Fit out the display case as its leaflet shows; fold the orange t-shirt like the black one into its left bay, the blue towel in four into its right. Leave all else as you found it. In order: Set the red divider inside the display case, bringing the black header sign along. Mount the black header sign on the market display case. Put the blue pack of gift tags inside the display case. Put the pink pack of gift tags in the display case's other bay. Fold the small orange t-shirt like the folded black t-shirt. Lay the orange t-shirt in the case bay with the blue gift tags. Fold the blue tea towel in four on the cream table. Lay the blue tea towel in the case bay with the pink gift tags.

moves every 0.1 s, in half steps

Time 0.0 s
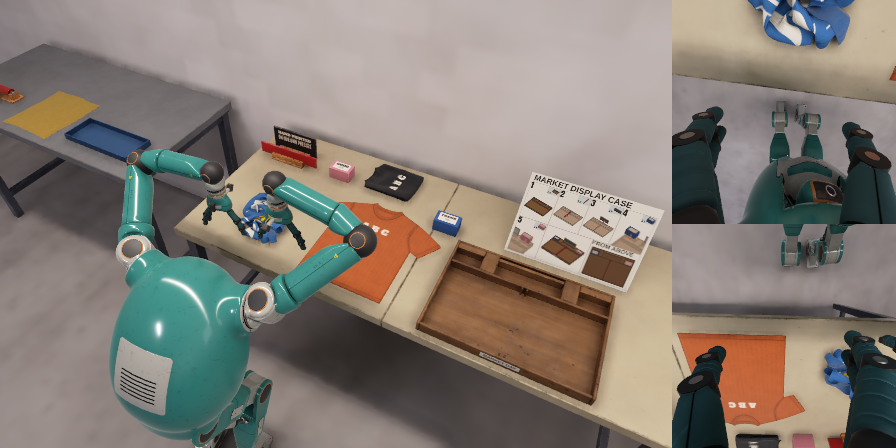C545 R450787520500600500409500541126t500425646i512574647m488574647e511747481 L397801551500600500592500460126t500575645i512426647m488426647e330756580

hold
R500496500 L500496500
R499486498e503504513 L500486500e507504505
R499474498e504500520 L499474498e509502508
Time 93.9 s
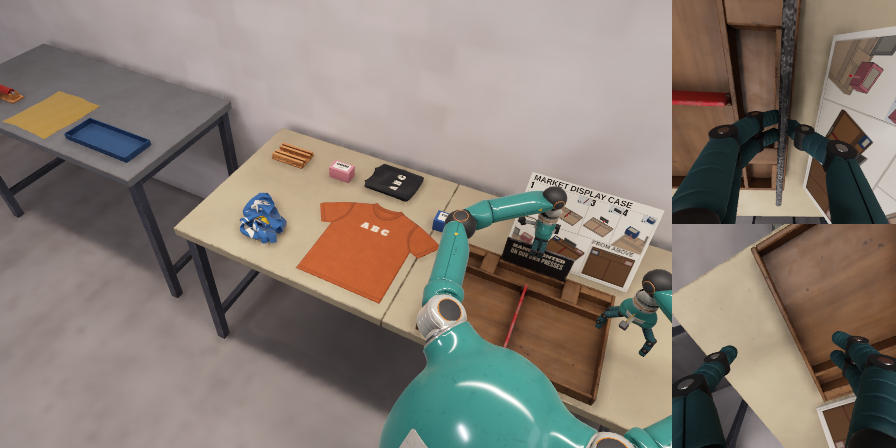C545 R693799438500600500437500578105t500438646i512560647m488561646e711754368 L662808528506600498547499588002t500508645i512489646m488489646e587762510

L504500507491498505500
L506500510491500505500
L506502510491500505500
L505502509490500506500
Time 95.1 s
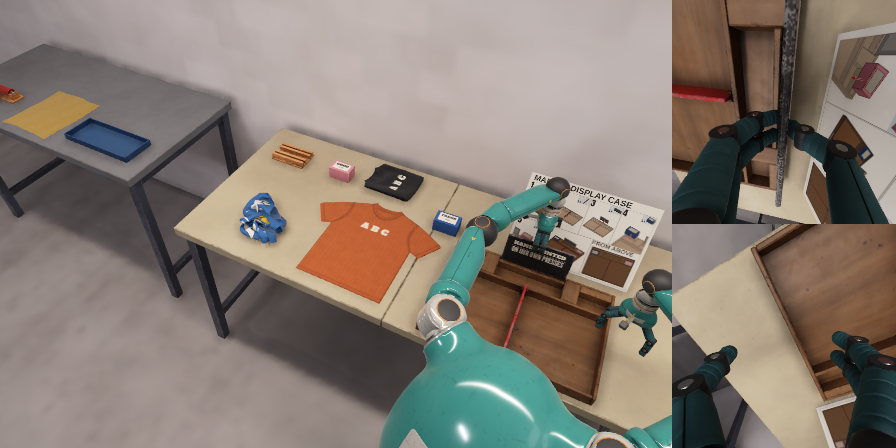C545 R693799438500600500437500578105t500438646i512560647m488561646e711754368 L664809532499599483546515587002t500508645i512489646m488489646e601762504

L502500503
hold
L501502502
L501504502
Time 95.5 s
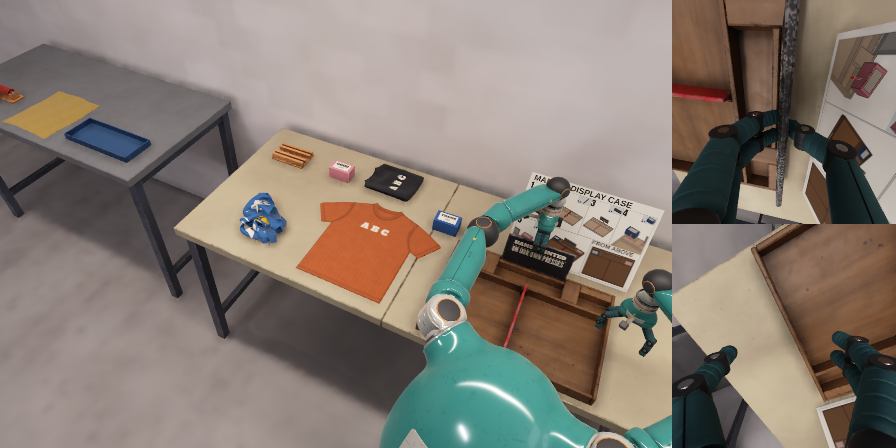C545 R693799438500600500437500578105t500438646i512560647m488561646e711754368 L664809532499599483546515587002t500508645i512489646m488489646e602762504

L500504500
hold
hold
L500502500
L500504500
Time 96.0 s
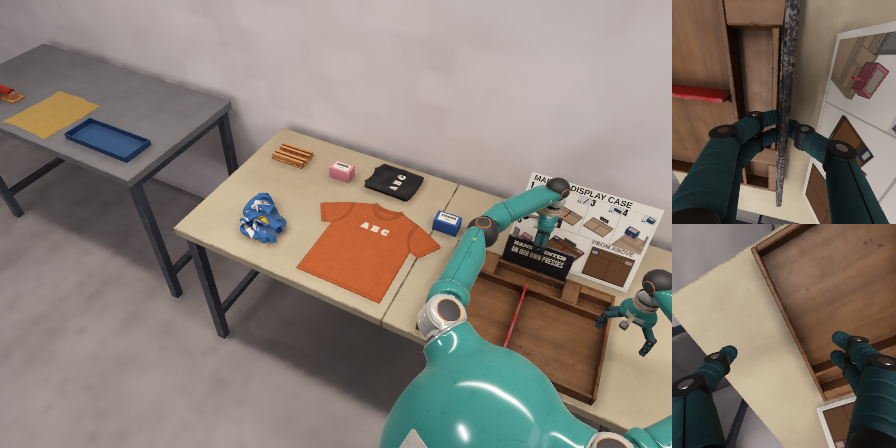C545 R693799438500600500437500578105t500438646i512560647m488561646e711754368 L664810532499599483546515587002t500508645i512489646m488489646e602763504

L499504498503500498500
L497502495507500496500
L496502493507500496500
L494502494507500496500
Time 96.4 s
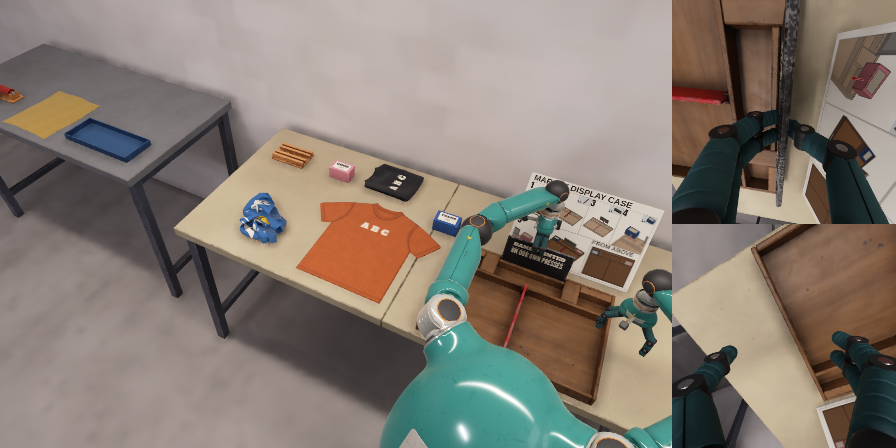C545 R693799438500600500437500578105t500438646i512560647m488561646e711754368 L664811531500599487546511588002t500508645i512489646m488489646e597763506

L496502493509500495500
L496502493509500495500
L496502493506500494500
L495502491506500494500
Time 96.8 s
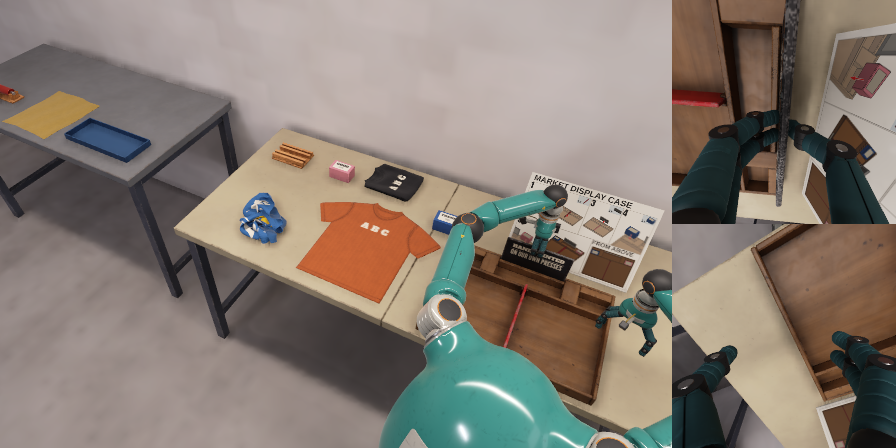C545 R693799438500600500437500578105t500438646i512560647m488561646e711754368 L663812530504600493547504588002t500508645i512489646m488489646e591763509

L495504491507500496500
L496504493507500496500
L498502497
hold
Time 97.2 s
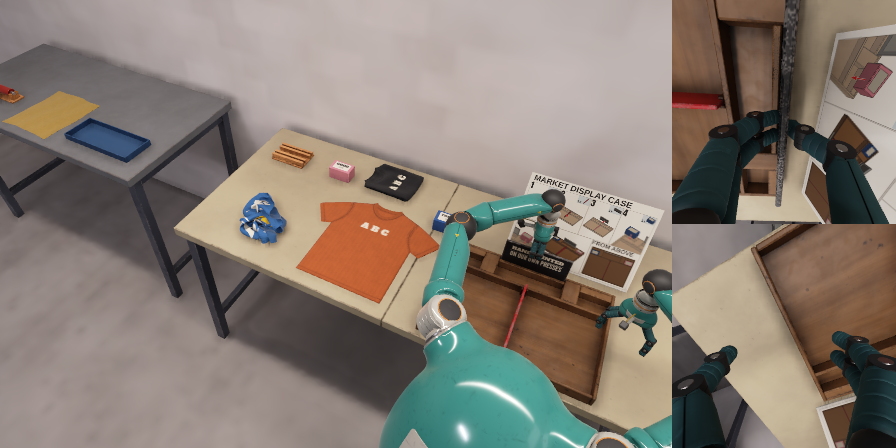C545 R693799438500600500437500578105t500438646i512560647m488561646e711754368 L662812529507600498547499588002t500508645i512489646m488489646e587763510

hold
L500504500
L499508498
L499510498
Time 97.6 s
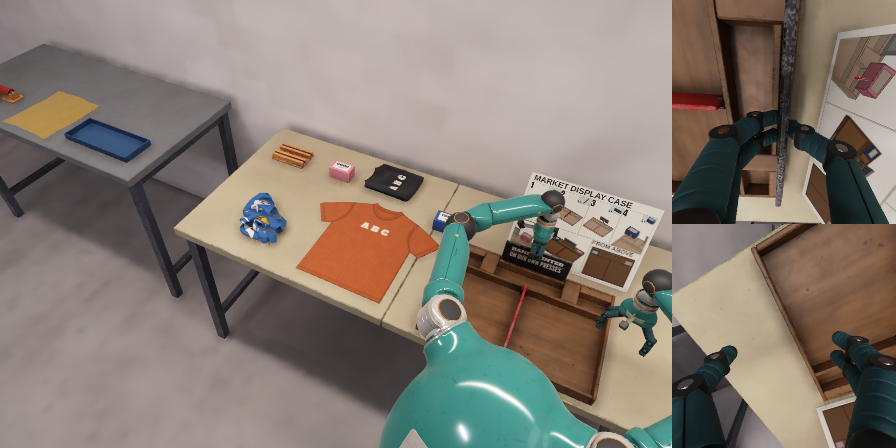C545 R693799438500600500437500578105t500438646i512560647m488561646e711754368 L662814528507600497547499588002t500508645i512489646m488489646e587764510

L498510501
L500510500
L500510500
L500510500
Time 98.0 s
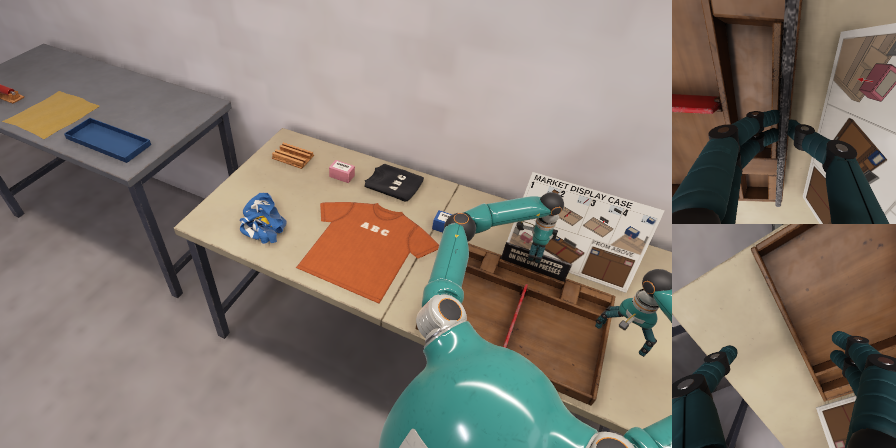C545 R693799438500600500437500578105t500438646i512560647m488561646e711754368 L662816529507600497547499589002t500508645i512489646m488489646e587765511

L500510500
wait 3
Lt500488495i500511496m500510496
L500502500t500501500i500501500m500501500
Lt500501500i500499500m500499500
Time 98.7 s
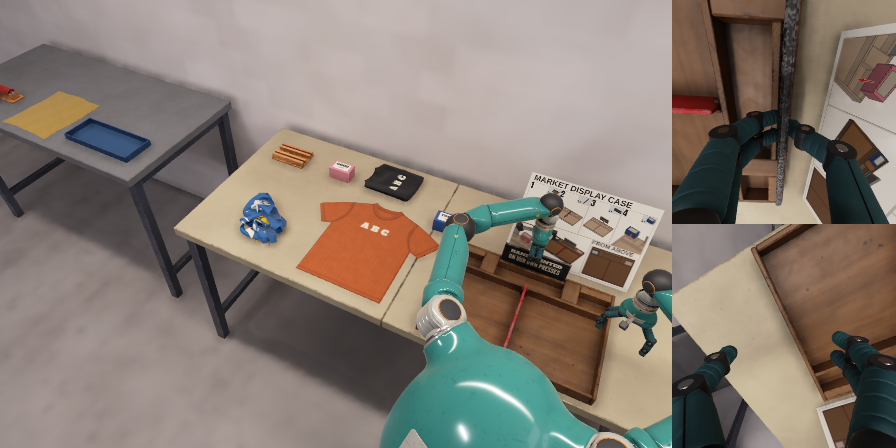C545 R693799438500600500437500578105t500438646i512560647m488561646e711754368 L662816529507600497547499588003t500509646i512489646m488489646e587765511

Lt500502500i500497500m500497500
Lt500503500i500496500m500496500
Lt500510500i500492500m500492500
Lt500512499i500490500m500490500
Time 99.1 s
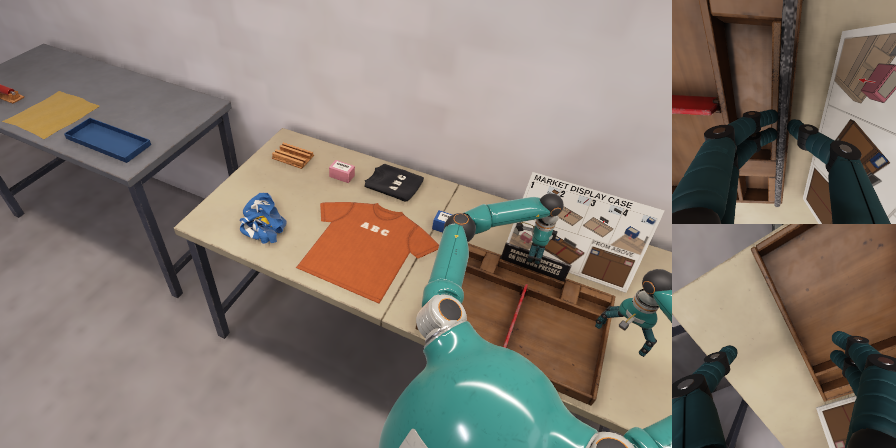C545 R693799438500600500437500578105t500438646i512560647m488561646e711754368 L662817529507600497547499588013t500514646i512485646m488484646e587765511

Li500493500m500493500
Lt500505500
L500496500t500503500i500497500m500498500
L500470500502502503500t500511500i500490500m500490500
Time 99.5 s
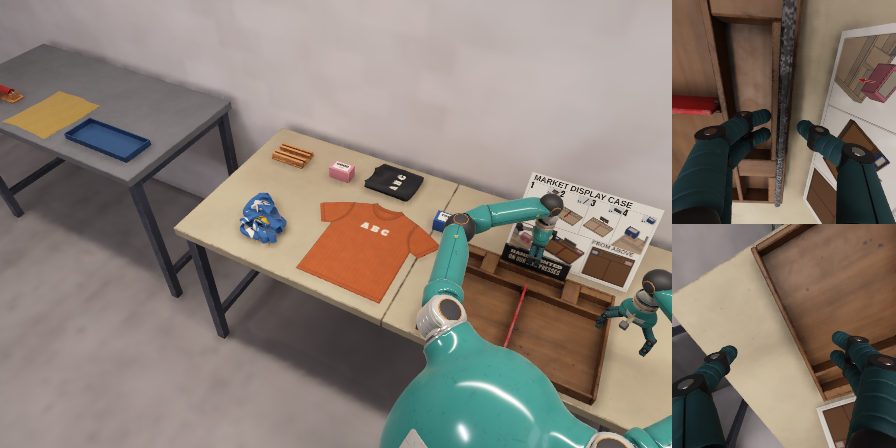C545 R693799438500600500437500578105t500438646i512560647m488561646e711754368 L662817529507600497547499588029t500524645i512477646m488477646e587765511

L501436502505502509500t500512500i500488500m500488500
L498428501505502509500
L492444502502502508500t500502500i500498500m500498500
L469460514501502506500t500507500i500492500m500492500
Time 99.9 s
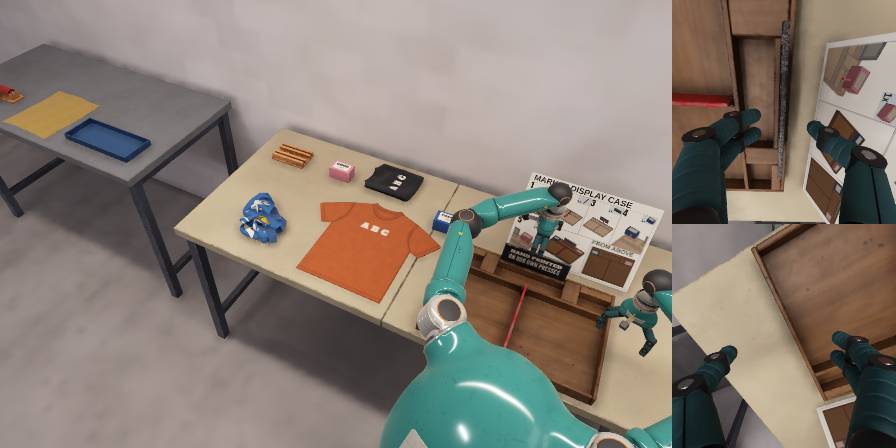C545 R693799438500600500437500578105t500438646i512560647m488561646e711754368 L661805529502600500548499588050t500534645i512467646m488467646e590759509

L444468528t500515500i500485500m500485500
L425478534t500520500i500480500m500480500
L417486536e422486517
L421492534
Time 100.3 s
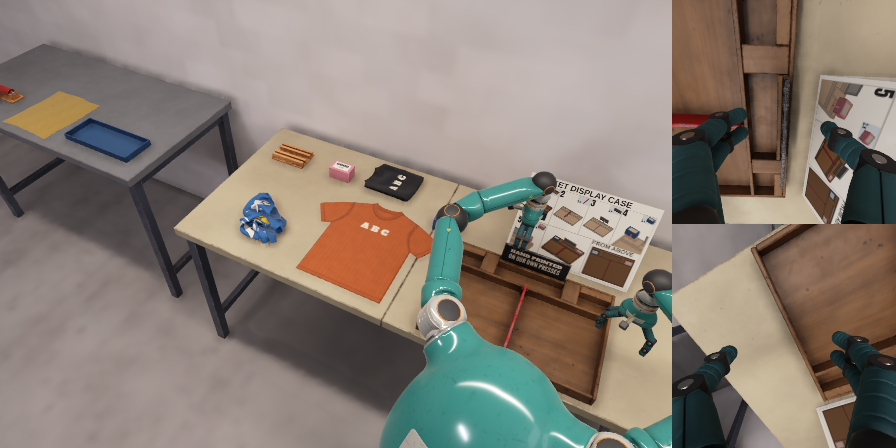C545 R693799438500600500437500578105t500438646i512560647m488561646e711754368 L649799534500600500549500587081t500550645i512451647m488451647e578756512

L427496530
L430502527500500500500
L430504527i500499500m500499500
L429506525
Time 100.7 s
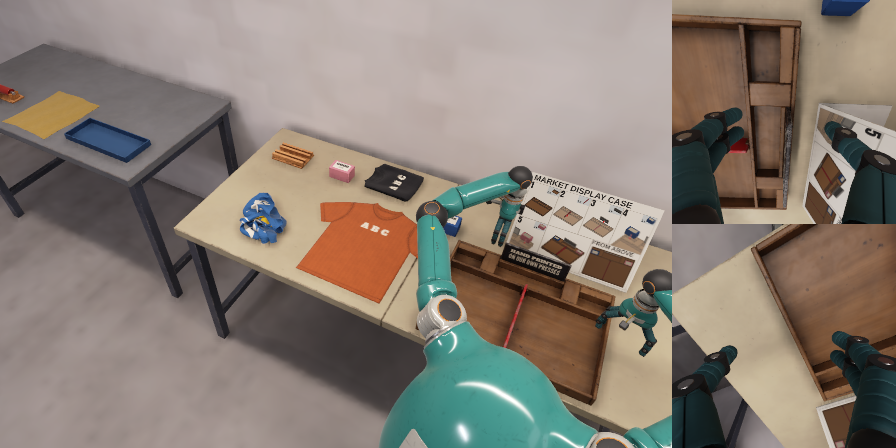C545 R693799438500600500437500578105t500438646i512560647m488561646e711754368 L630798541500600501549499587091t500555645i512447647m488447647e563755513

L429508525
L426514524
L428518523
L451512515
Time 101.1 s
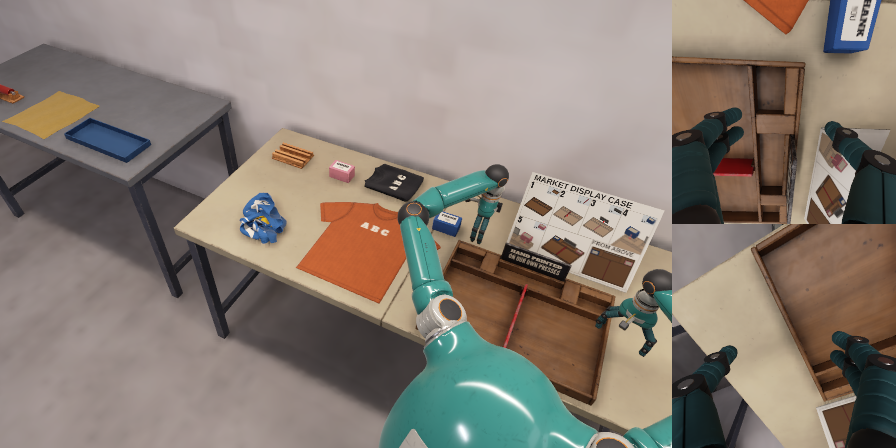C545 R693799438500600500437500578105t500438646i512560647m488561646e711754368 L616801546500600501548499587091t500555645i512446647m488446647e549755512

hold
L498502501
hold
L500500500
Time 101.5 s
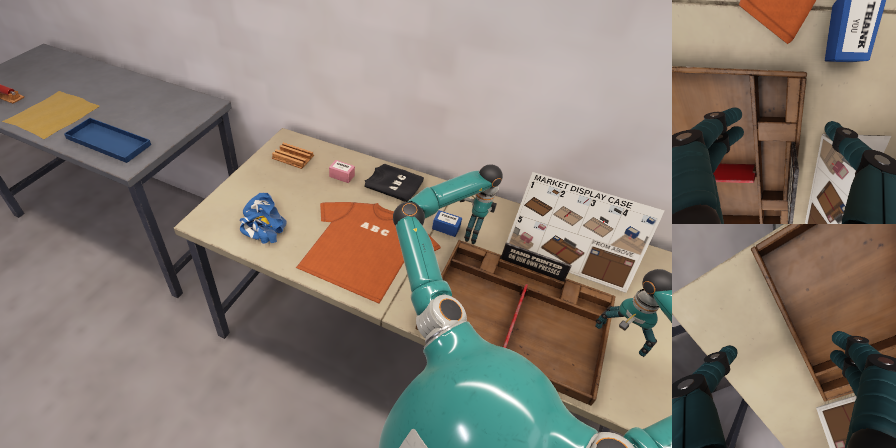C545 R693799438500600500437500578105t500438646i512560647m488561646e711754368 L612802547500600500549500587091t500555645i512446647m488446647e547755512

hold
B500502500
B502507500
B505515500
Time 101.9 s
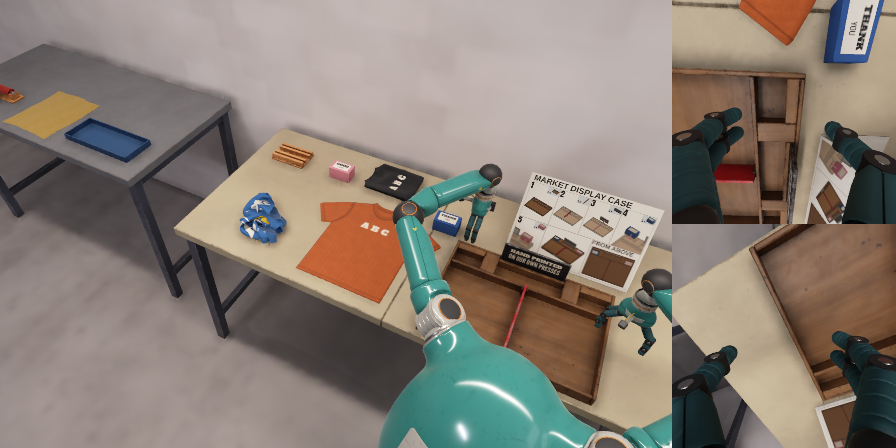C545 R692799439500600500437500578105t500438646i512560647m488561646e711754369 L612801548500600501549499587091t500555645i512446647m488446647e547754513

B507523500
B508527500
B508526500
B506521500
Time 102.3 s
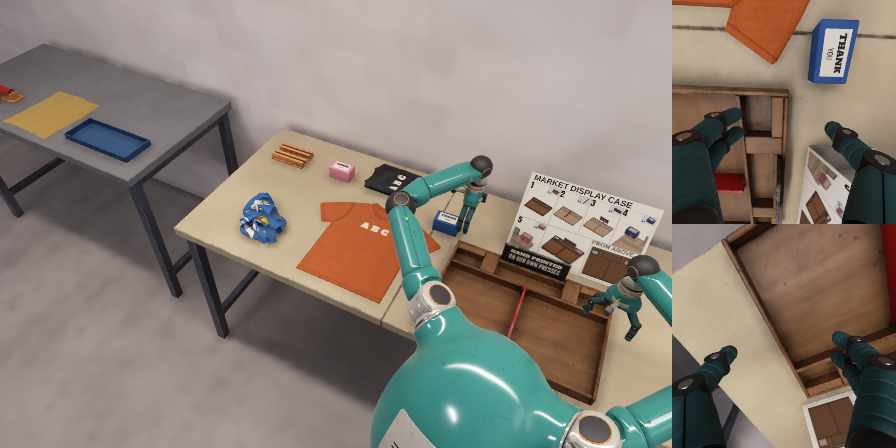C545 R687799451500600500437501578105t500438646i512560647m488561646e707754379 L607802560500600500549500587091t500555645i512446647m488446647e543754523

B504513500
hold
hold
hold
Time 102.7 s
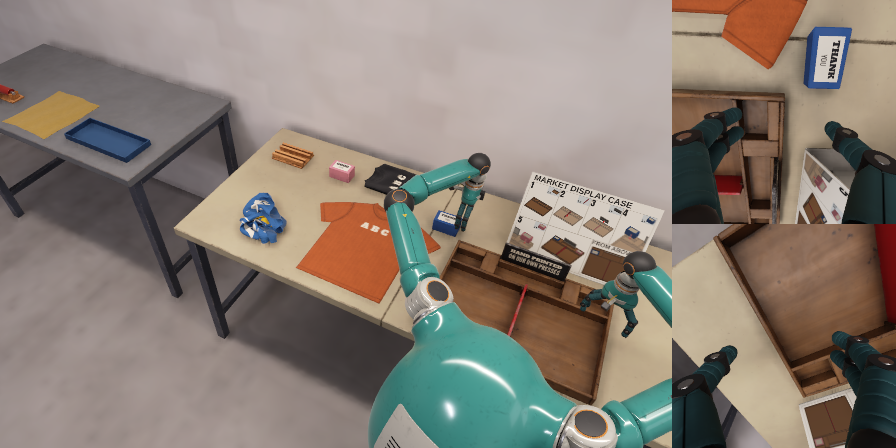C545 R687799452500600500437500578105t500438646i512560647m488561646e705754383 L606802561500600500549500587091t500555645i512446647m488446647e542754526

hold
hold
hold
hold
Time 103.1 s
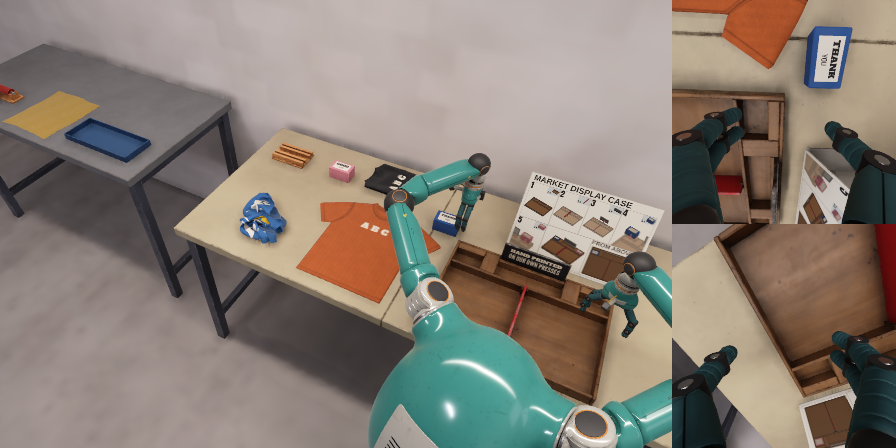C545 R687799452500600500437500578105t500438646i512560647m488561646e706754382 L606802561500600500549500587091t500555645i512446647m488446647e542754526

L489506529t500497500i500503500m500503500
L481512559500498500500t500495500
L478520570t500487501i500509501m500509501
L481524567500498500500t500498500i500503500m500503500
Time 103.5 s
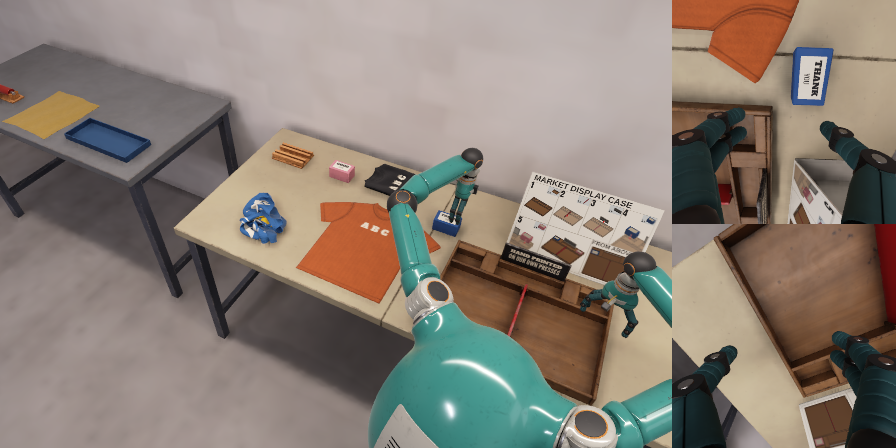C545 R687799452500600500437500578105t500438646i512560647m488561646e706754382 L603804571500600500548500588082t500549645i512450647m488450647e544756527

L480530562500498500500t500491500i500508500m500509500
L481534559t500505500i500498500m500498500
L483542554i500497500
L486546547503498501500m500495500
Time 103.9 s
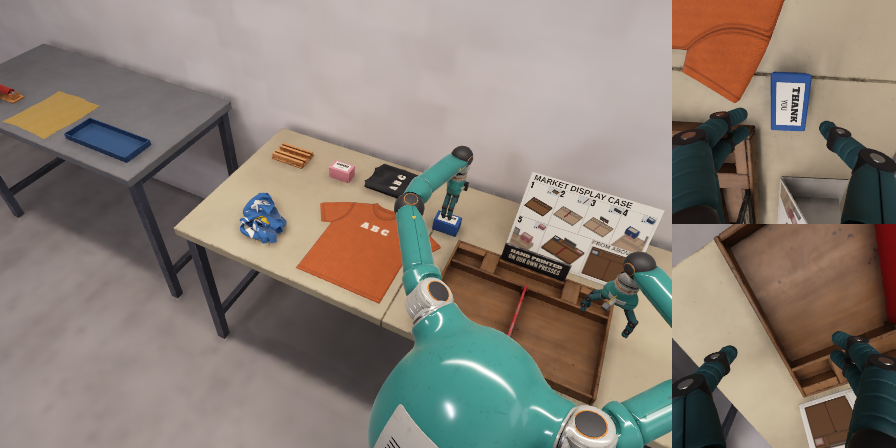C545 R687799452500600500437500578105t500438646i512560647m488561646e706754382 L598813585500600499547500588081t500550646i512451647m488452647e550760528

L491532528
hold
hold
L500498500500500500500
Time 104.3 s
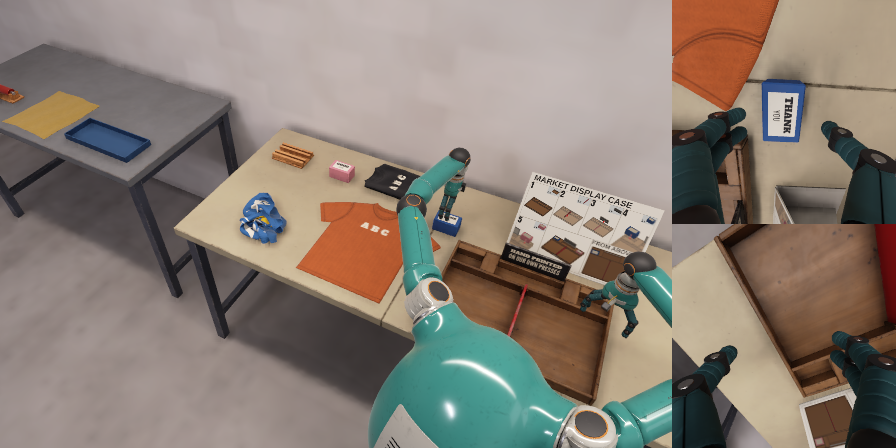C545 R687799452500600500437500578105t500438646i512560647m488561646e706754382 L597815587500600500546500589084t500551646i512450647m488450647e552762529

hold
hold
L505516497t500496500i500503500m500504500
L508532493t500492500i500504500
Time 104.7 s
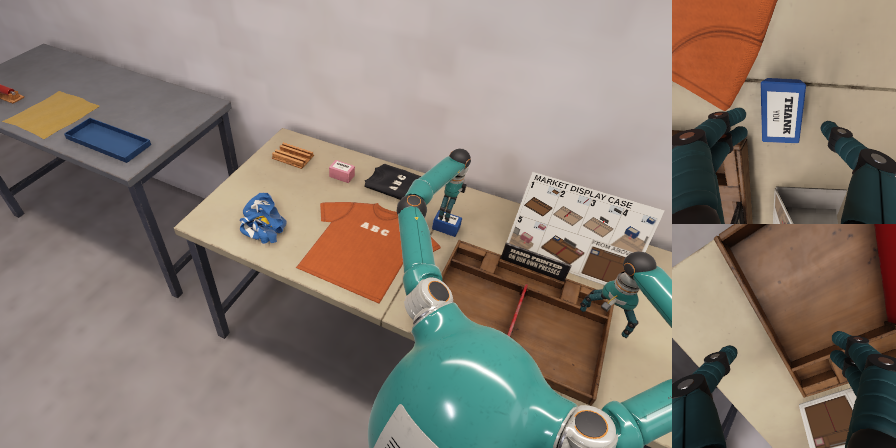C545 R687799452500600500437500578105t500438646i512560647m488561646e706754382 L598817587500600500546500589083t500550646i512451647m488451647e552763529

L506540494t500497500i500502500m500502500
L502538499t500494500i500505500m500505500
L500540500t500486498i500512499m500512499
L500536500t500501500i500502500m500502500
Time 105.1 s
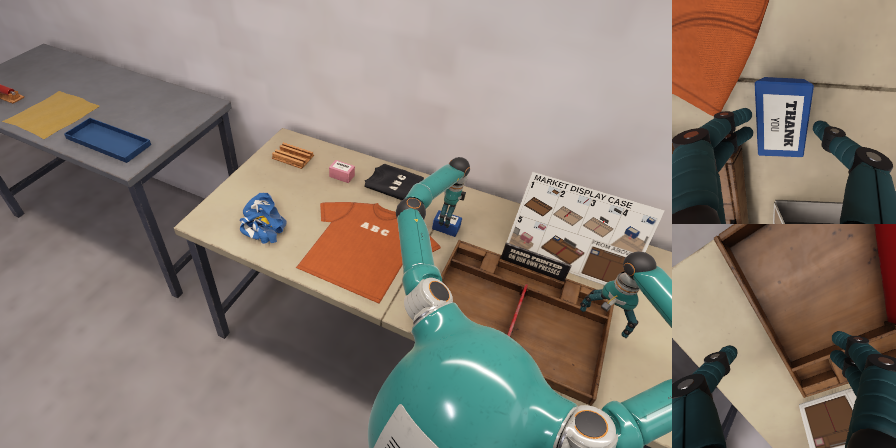C545 R687799452500600500437500578105t500438646i512560647m488561646e706754382 L599826587500600500546500589062t500538645i512460646m488460646e552766529

L500524500t500506500i500497500m500497500
hold
Li500496500m500496500
hold
Lt500496500i500504500m500504500
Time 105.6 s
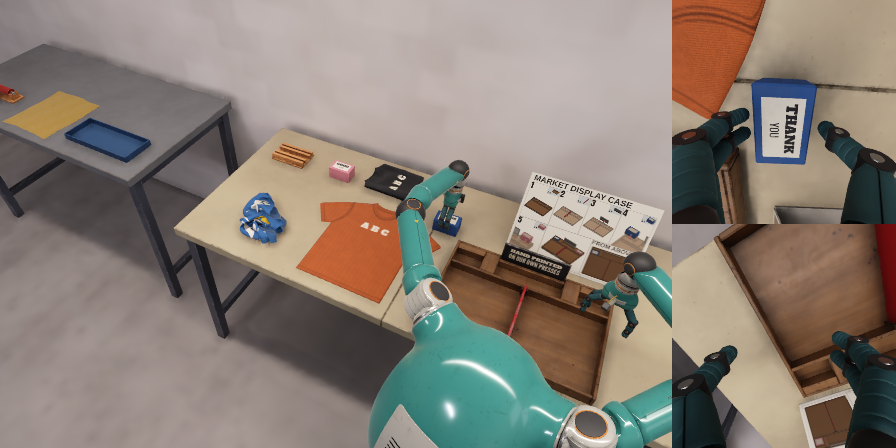C545 R687799452500600500437500578105t500438646i512560647m488561646e706754382 L599828587500600500546500589076t500547646i512454647m488454647e552767529

Lt500488500i500512500m500512500
hold
Lt500493500i500506500m500506500
Lt500499500i500500499m500500499
Lt500495499i500503499m500503499
Lt500491498i500506499m500506499
hold
